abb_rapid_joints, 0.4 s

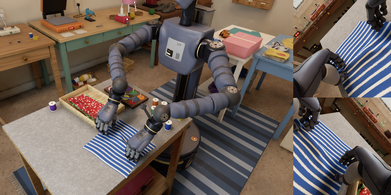R joints 80 -1 -89 55 52 -59 51, 682 88 803, 2 0 -100, 97 25 2, 34, tips 15 20 126, 21 69 126, 4 69 126, -12 69 122, -27 71 109. L joints 76 46 -83 78 64 -49 28, 683 266 794, 2 -1 -100, -98 19 -2, 18, tips 15 -33 123, 21 -65 125, 4 -67 125, -13 -62 122, -28 -64 109. Torso joints 574. Base. Camera 1101 669 1525, -61 -53 -59, -69 72 7
T_ROB_R: MoveAbsJ [80.1,-0.9,-88.9,55.4,52.2,-58.9,51.3], vmax, fine, tool0;
T_ROB_R: g_MoveTo 34.1;
T_ROB_R: Set_thumb [15.0,19.8,125.5];
T_ROB_R: Set_index [21.0,69.3,125.6];
T_ROB_R: Set_middle [4.1,68.7,125.7];
T_ROB_R: Set_ring [-12.4,69.3,121.7];
T_ROB_R: Set_little [-27.3,71.1,109.3];
T_ROB_L: MoveAbsJ [75.6,45.7,-83.3,77.5,64.4,-49.4,27.7], vmax, fine, tool0;
T_ROB_L: g_MoveTo 18.1;
T_ROB_L: Set_thumb [15.2,-33.2,123.4];
T_ROB_L: Set_index [21.1,-65.3,125.1];
T_ROB_L: Set_middle [4.2,-67.2,125.1];
T_ROB_L: Set_ring [-12.6,-61.9,121.9];
T_ROB_L: Set_little [-27.6,-63.9,109.3];
Set_torso [573.6];
Set_base [0.0,0.0,0.0];

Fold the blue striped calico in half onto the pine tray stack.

T_ROB_R: MoveAbsJ [81.0,-1.9,-89.2,52.8,54.5,-58.2,49.5], vmax, fine, tool0;
T_ROB_R: g_MoveTo 59.3;
T_ROB_R: Set_thumb [15.0,9.8,124.3];
T_ROB_R: Set_index [21.0,84.4,125.6];
T_ROB_R: Set_middle [4.1,84.0,125.7];
T_ROB_R: Set_ring [-12.4,83.6,121.8];
T_ROB_R: Set_little [-27.3,83.5,109.4];
T_ROB_L: MoveAbsJ [76.4,45.7,-85.2,77.3,65.2,-48.7,28.0], vmax, fine, tool0;
T_ROB_L: g_MoveTo 21.3;
T_ROB_L: Set_thumb [15.2,-30.2,124.3];
T_ROB_L: Set_index [21.1,-65.1,124.8];
T_ROB_L: Set_middle [4.2,-67.5,125.3];
T_ROB_L: Set_ring [-12.6,-61.1,121.9];
T_ROB_L: Set_little [-27.6,-63.1,109.3];
Set_torso [572.6];
